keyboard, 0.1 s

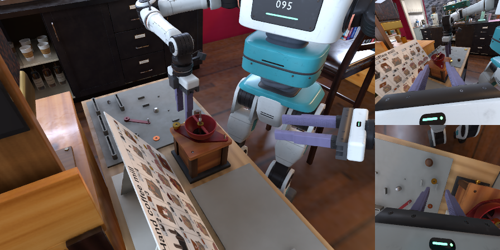R -28 573 720, 0 100 0, 53 0 -85, 51. L 226 417 456, -82 29 49, 51 1 86, 54. Base. Camera 1455, -2 66 75, 100 3 0

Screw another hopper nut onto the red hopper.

R> f3 w2 q4
